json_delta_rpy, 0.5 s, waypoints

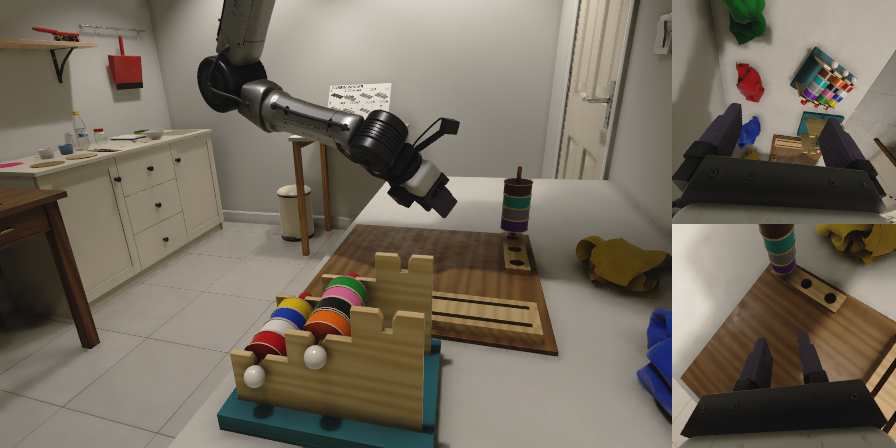R -65 -55 126, -50 50 -71, 71 71 0, 34. L 606 135 402, 0 0 -100, 0 -100 0, 94. Base. Camera 654 6 356, -88 -31 -35, -32 95 -6

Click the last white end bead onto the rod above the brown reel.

{"right": {"position": {"x": 125.7, "y": -145.6, "z": -65.4}, "rotation": {"roll": 3.7, "pitch": 3.7, "yaw": 0.1}}, "left": {"position": {"x": 0.0, "y": 0.1, "z": 0.0}}}
